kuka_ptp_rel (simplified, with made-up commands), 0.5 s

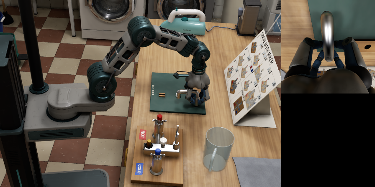R joints 3 -9 30 93 1 54 -29, 661 36 52, 6 -1 -100, 83 56 4, 26, tips 0 -21 156, 22 0 155, 0 24 155, -23 0 155. Torso joints 579. Base. Camera 187 -1316 1221, 12 77 -63, 99 -13 3

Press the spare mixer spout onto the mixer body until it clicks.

PTP_REL {A1 1.58, A2 -2.99, A3 -24.75, A4 15.33, A5 9.03, A6 -2.28, A7 -6.69}
GRIP(11.0)
